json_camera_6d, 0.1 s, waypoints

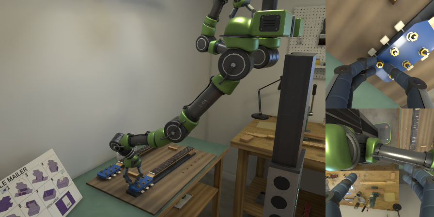R 435 -464 1390, 11 98 14, -83 2 56, 90, tips 0 -54 146, 12 53 147, -12 53 147. L -158 387 1366, -2 97 26, 100 0 9, 12, tips 0 16 146, 12 -14 146, -12 -14 146. Base. Camera 1672, 1 -96 -27
{"right": {"position": [0.435, -0.464, 1.390], "rotation": [-0.550, 0.180, -0.815, -0.827, 0.015, 0.562], "gripper": 0.090, "thumb": [0.000, -0.054, 0.146], "index": [0.012, 0.053, 0.147], "middle": [-0.012, 0.053, 0.147]}, "left": {"position": [-0.158, 0.387, 1.366], "rotation": [-0.085, -0.262, 0.961, 0.996, -0.002, 0.088], "gripper": 0.012, "thumb": [0.000, 0.016, 0.146], "index": [0.012, -0.014, 0.146], "middle": [-0.012, -0.014, 0.146]}, "base": [0.000, 0.000, 0.000]}

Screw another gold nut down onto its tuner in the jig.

{"right": {"position": [0.436, -0.463, 1.389], "rotation": [-0.550, 0.182, -0.815, -0.828, 0.006, 0.560], "gripper": 0.090, "thumb": [0.000, -0.054, 0.146], "index": [0.012, 0.053, 0.147], "middle": [-0.012, 0.053, 0.147]}, "left": {"position": [-0.158, 0.387, 1.366], "rotation": [-0.859, -0.143, 0.491, 0.512, -0.222, 0.830], "gripper": 0.012, "thumb": [0.000, 0.015, 0.146], "index": [0.012, -0.014, 0.146], "middle": [-0.012, -0.014, 0.146]}, "base": [0.000, 0.000, 0.000]}
